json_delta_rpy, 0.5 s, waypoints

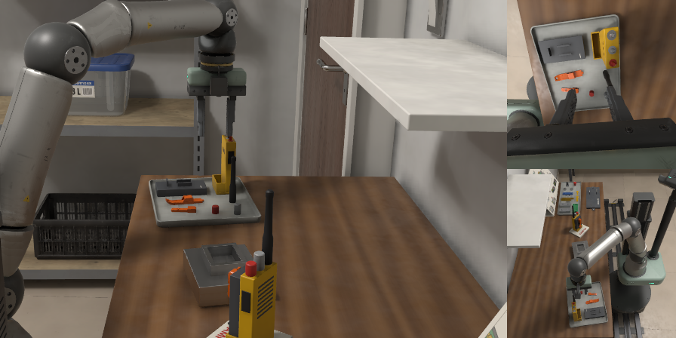R 394 -363 154, -1 0 -100, 10 -100 0, 44. Base. Camera -979 -330 527, 95 -8 -31, -7 -100 3

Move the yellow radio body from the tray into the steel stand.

{"arm": {"position": {"x": 60.9, "y": -27.3, "z": 2.7}, "rotation": {"roll": -0.3, "pitch": -0.3, "yaw": 2.4}}, "base": {"forward": -0.3, "left": 0.0, "turn_left": 0.0}}
